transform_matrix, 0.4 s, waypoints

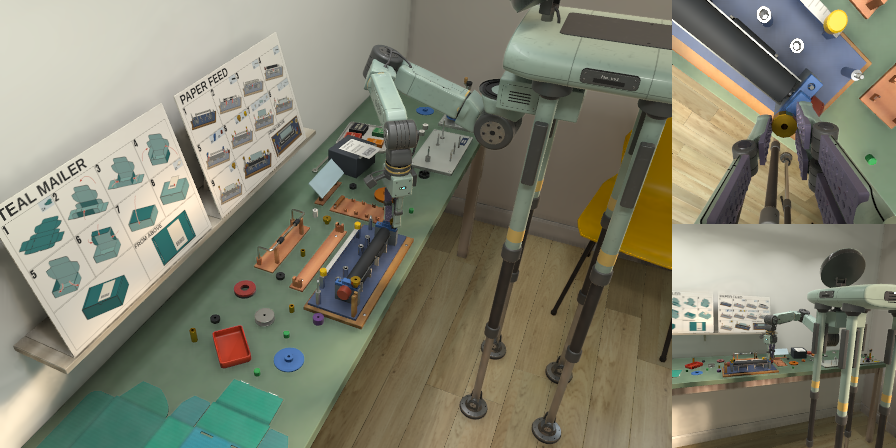R 395 335 888, 0 0 -100, 64 -77 0, 22. Base. Camera -6 1540 1826, 34 -72 -61, -90 -43 0
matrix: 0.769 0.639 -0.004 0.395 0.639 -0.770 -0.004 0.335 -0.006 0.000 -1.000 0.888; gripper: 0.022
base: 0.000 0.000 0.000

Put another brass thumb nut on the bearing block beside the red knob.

matrix: 0.987 -0.158 0.001 0.396 -0.158 -0.987 0.001 0.335 0.001 -0.002 -1.000 0.890; gripper: 0.014
